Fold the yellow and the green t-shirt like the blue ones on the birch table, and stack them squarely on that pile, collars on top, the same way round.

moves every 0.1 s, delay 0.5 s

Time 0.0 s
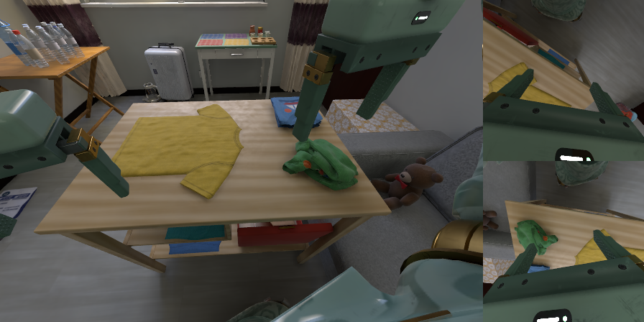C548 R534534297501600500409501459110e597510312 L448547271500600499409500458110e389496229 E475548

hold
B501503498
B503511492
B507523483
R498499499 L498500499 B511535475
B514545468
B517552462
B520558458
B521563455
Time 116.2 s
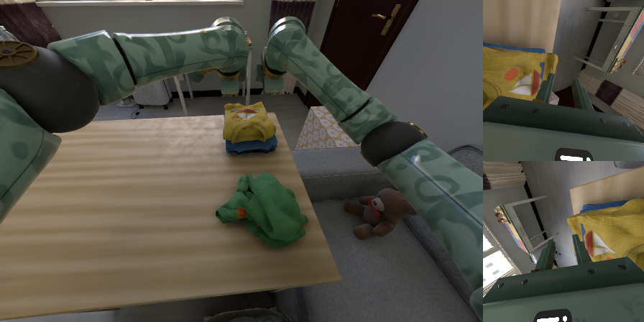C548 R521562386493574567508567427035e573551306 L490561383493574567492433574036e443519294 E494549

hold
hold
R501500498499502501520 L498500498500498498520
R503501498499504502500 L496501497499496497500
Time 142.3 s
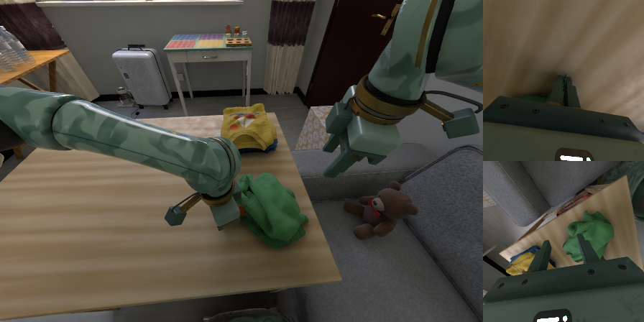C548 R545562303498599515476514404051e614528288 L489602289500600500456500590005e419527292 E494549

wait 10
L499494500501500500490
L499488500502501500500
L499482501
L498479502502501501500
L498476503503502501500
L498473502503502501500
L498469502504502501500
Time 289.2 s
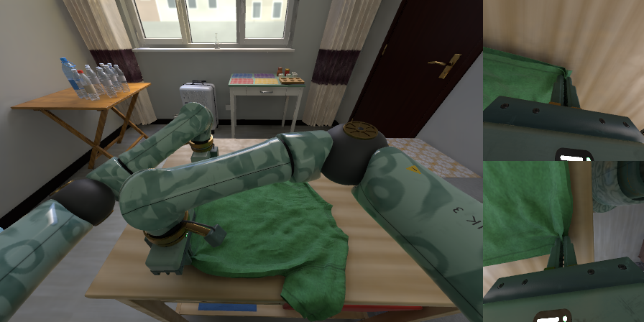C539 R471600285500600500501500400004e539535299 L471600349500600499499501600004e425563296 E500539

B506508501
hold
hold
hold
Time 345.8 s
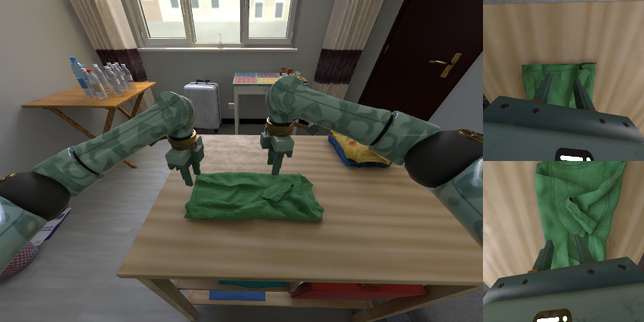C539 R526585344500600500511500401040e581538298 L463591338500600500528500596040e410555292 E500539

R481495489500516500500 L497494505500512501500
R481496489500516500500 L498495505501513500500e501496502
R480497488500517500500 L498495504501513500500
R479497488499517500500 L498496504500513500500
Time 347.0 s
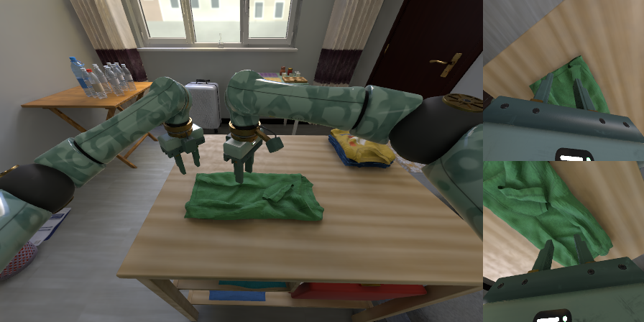C539 R501580330500600500442500419040e565525299 L460585345500600500575500566040e413552294 E500539

R468503489500517501500 L499499503500513500500
R470504490501517500500 L500500503500512500500
R472504491500516500500 L500501502500512500500
R475504492500515500500 L500501502501512500500
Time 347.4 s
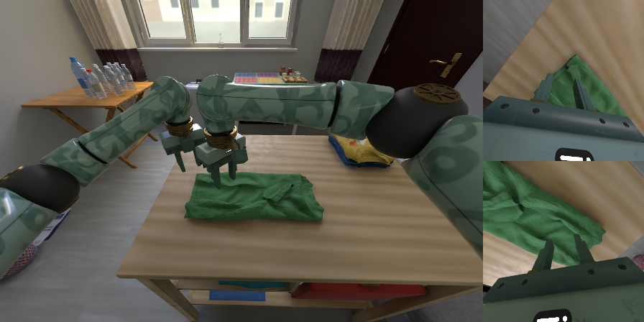C539 R489581326501600500425501434040e556523298 L460586346500600500585500553040e415553294 E500539

R478504494500515501500 L501501502501512500500e500498500
R481504495501515500500 L500501502500511501500
R485503497501514500500e485507496 L500500502500510500500
R489503498500513500500e490510498 L500501501500510500500
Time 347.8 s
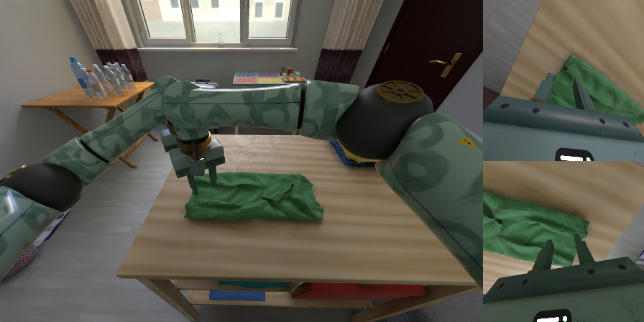C539 R476583321501600500411501455040e544522296 L460586348500600499593500536040e416553295 E500539

R492504499500512501500e494507499 L500502501500509500500
R493504499500511500500e494507498 L500501501500509500500
R495505499500510500500e495510500 L501501501500508500500
R496505499500509500500e496508500 L500502501500507500500
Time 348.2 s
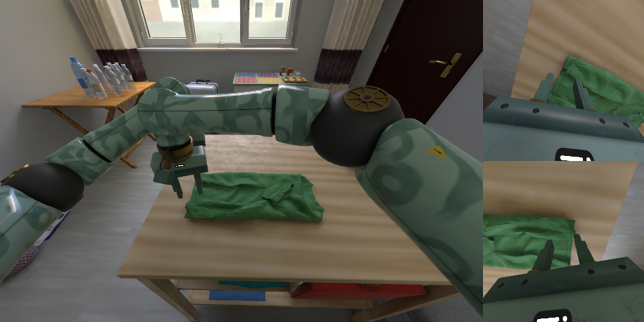C539 R467585319501600500403501475040e534522293 L460587349500600500598500519040e417553295 E500539

R498503500501506500500 L500501500500504500500
hold
hold
L500500500
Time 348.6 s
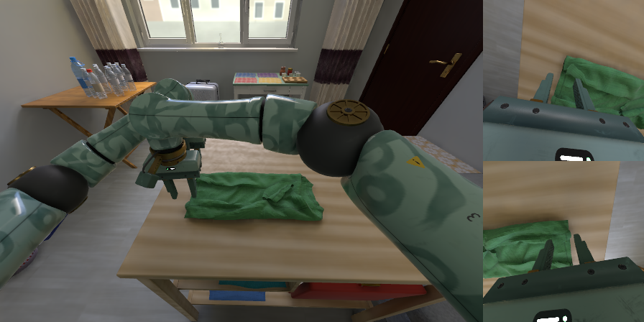C539 R463587319500600500400500492040e530526292 L460587350500600499600500506040e418554295 E500539

hold
R501500499 L501500500
R501501499 L502501500
R502503500 L504503500
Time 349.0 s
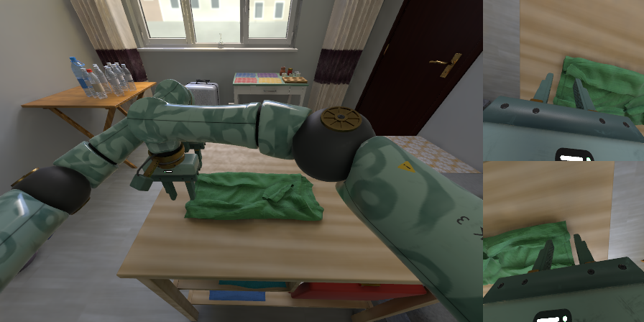C539 R463588319500600501400500499040e529528292 L460588350500600499600500501040e418555295 E500539

R503505500 L506504501
R504506499 L507505502
R504507499 L508506502
R504509499 L507508501
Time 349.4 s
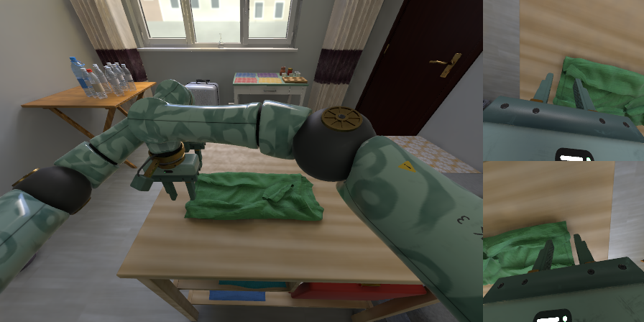C539 R463588319500600500400500499040e529528292 L460588350500600499600500501040e419555295 E500539

R504510499 L507510501
R504511499 L506511501
R503512499 L505511501
R502512499 L503512500501500500500
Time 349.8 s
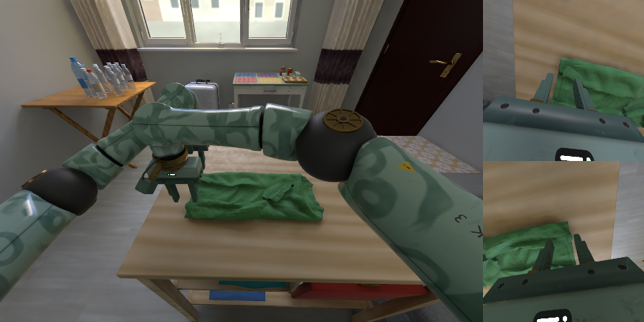C539 R464591319500600500400500499040e530529293 L462590351500600499600500501040e421556296 E500539

R502512500 L502513499
R502512499 L502512499
R501511499 L502512500
R500510500 L501511500
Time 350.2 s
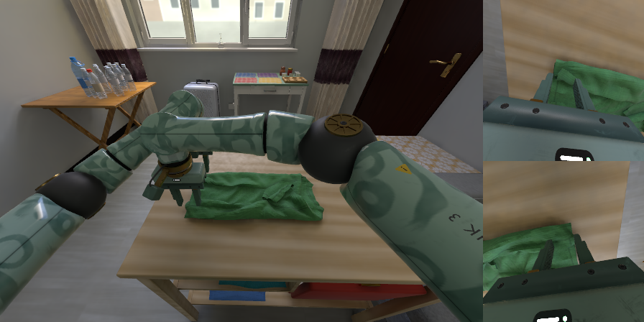C539 R466596319500600500400500499040e533532294 L465595352500600499600500501040e424560296 E500539

R500509500 L500510499
R500508499 L500508499
R500506499 L500506499
R500504499 L500505500
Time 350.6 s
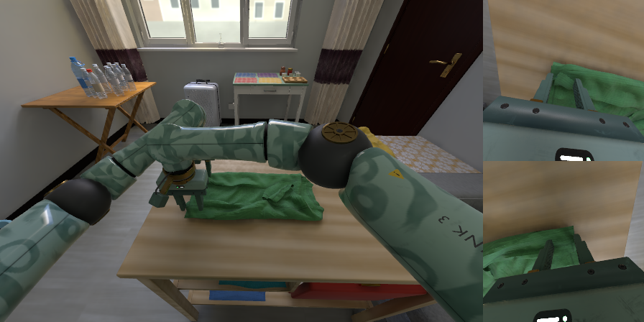C539 R466601319500600500400500499040e533534295 L466600351500600500600500501040e425562295 E500539

R500503500
L500505499
R500502500
hold
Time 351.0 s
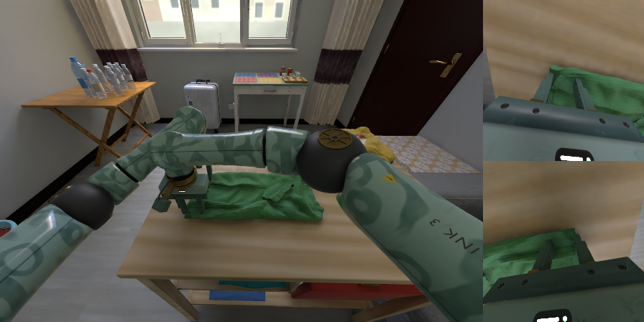C539 R466604319500600500400500499040e533536295 L466604352500600500600500501040e425565294 E500539

hold
R500502500499500500497 L500504500499500500497
hold
R500502500500500500497 L499505499500500501497
hold
R500502500500500500497 L499504499500500500497
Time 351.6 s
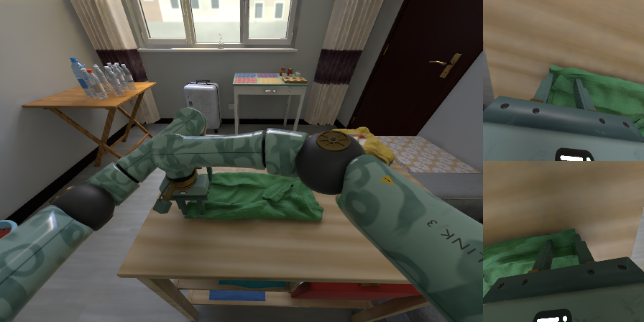C539 R466605319500600501400500499040e533537295 L466605352501600500600499501040e425566295 E500539

hold
R500502500499500500497 L499505500500500500497
hold
R500502499500500500497 L499504500499500501497
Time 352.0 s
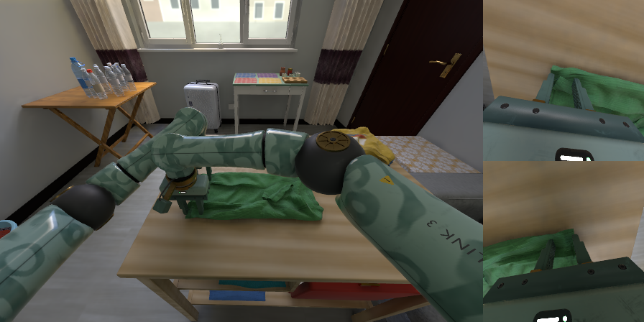C539 R466605319500600501400500499034e533537295 L466604352500600500600500501035e426566295 E500539

hold
R500502500500500500497 L499505499500500501497
hold
R500502500499500500497 L499504500500500500497
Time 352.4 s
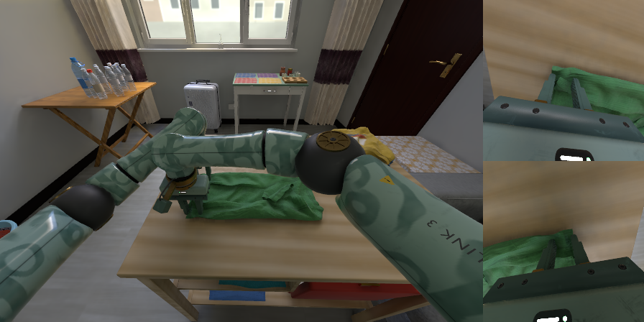C539 R466605319500600500400500499030e533537295 L466604352501600500600499501031e425566295 E500539

hold
R500502500500500500497 L499505499500500500497
hold
R500502500500500500497 L499504500500500501497
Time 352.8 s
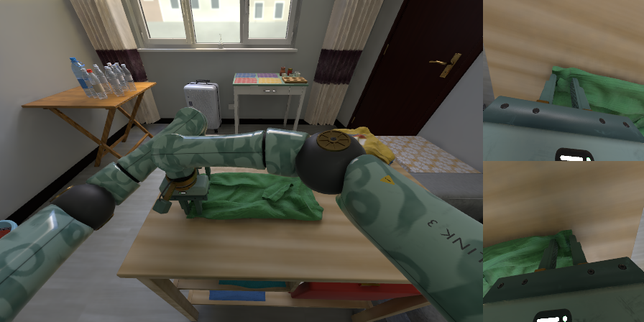C539 R466605319500600501400500500025e533537295 L466604352500600500600500501028e426566295 E500539

hold
R500502500499500500497 L499505499499500501497
hold
R500502500500500500497 L499504500500500500497
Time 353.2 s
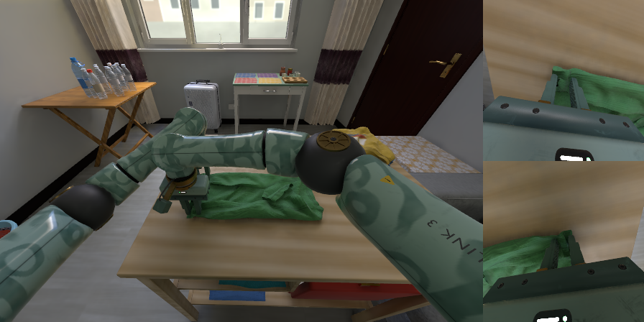C539 R466605319500600501400500500020e533537295 L466604352501600500600499501024e425566295 E500539

hold
R500502500500500500497 L499505499500500500497
hold
R500502500499500500497 L499504500500500501497
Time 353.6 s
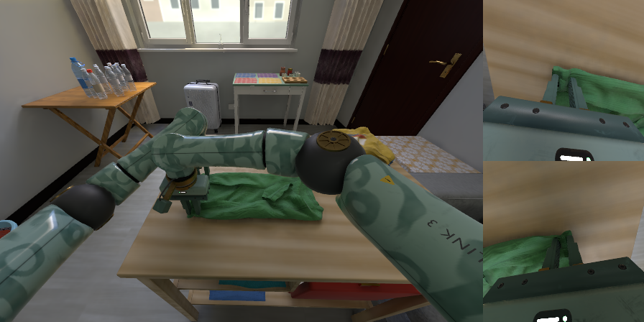C539 R466605319500600500400500500016e533537295 L466605352500600500600500501021e426566295 E500539

hold
R500502500500500500497 L499505499499500501497
hold
L498504500500500500497
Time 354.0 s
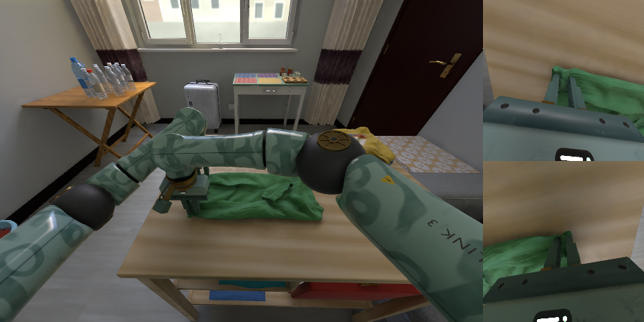C539 R466605319500600501400500500012e533537295 L466604352501600500600499501018e425566295 E500539

hold
L498504499500500501497
hold
L499504500500500501497
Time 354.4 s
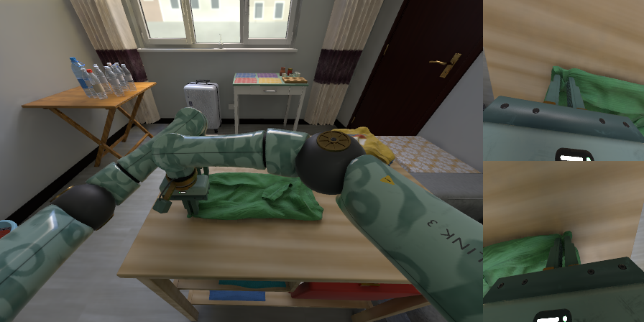C539 R466605319500600500400500500007e533537295 L466605352500600500600500501014e426566295 E500539

hold
hold
hold
L499504499500500500497
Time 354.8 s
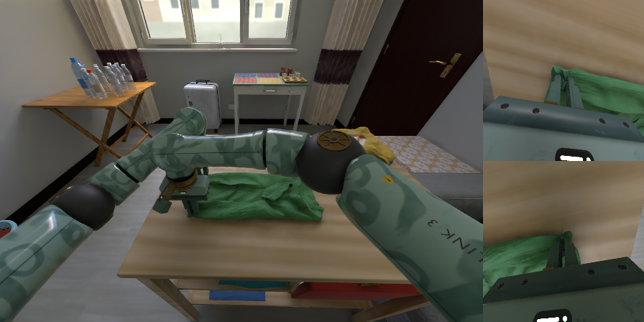C539 R466605319500600500400500500007e533537295 L466604352500600500600500501011e425566295 E500539

hold
hold
hold
hold
hold
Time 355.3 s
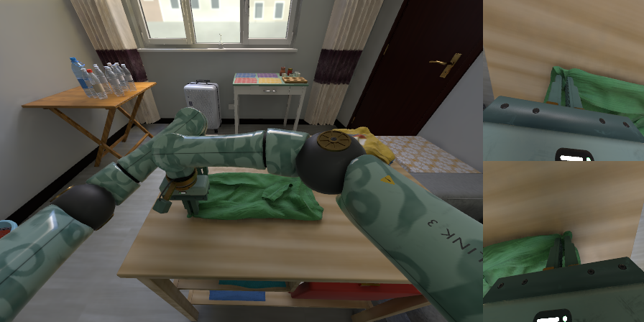C539 R466605319500600500400500500007e533537295 L466604352500600500600500501005e426566295 E500539

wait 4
R501499500500500500497 L499501500499500501497
R501496500 L499498500
R501492500 L500494499
R501489499 L501490499500500500504
R502486499 L502487499
R503486500500500500504 L503486499
R505485500 L504484500
